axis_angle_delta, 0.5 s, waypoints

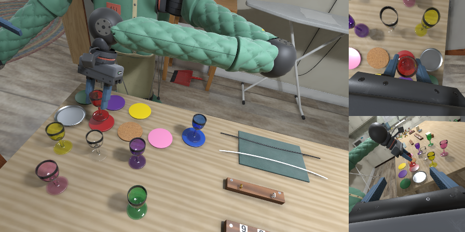R 606 -233 205, 20 93 -29, 93 -28 -23, 110. L 673 27 100, 39 -13 -91, -34 -94 -1, 40. Camera 1097 212 519, -70 8 -71, -4 99 14

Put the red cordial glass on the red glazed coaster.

right position: 0.0 0.0 0.1; rotation: -0.88 0.00 -0.47 0.1
left position: 0.0 -0.1 -1.3; rotation: -0.23 -0.09 -0.97 1.1; gripper: 3.5
